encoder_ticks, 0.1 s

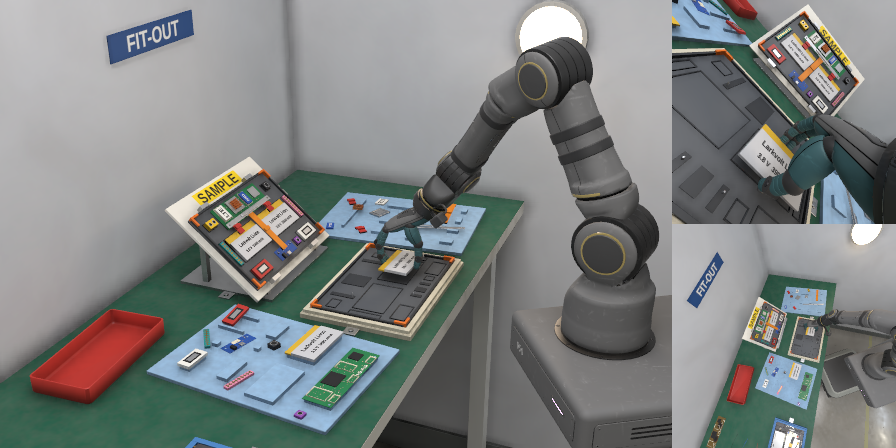R joints 44 20 -20 123 81 23 -101, 307 -344 40, 0 1 -100, 83 -55 -1, 52, tips 13 6 105, 18 70 105, 3 71 105. Torso joints 495. Base. Camera 618 1064 764, -12 -90 -41, -99 15 -3
2546,2275,1815,3450,2970,2315,904,52,13,6,105,18,70,105,3,71,105,495,0,0,2048

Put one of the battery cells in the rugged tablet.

2551,2282,1816,3447,2979,2316,892,37,14,17,105,18,64,104,3,65,104,495,0,0,2048
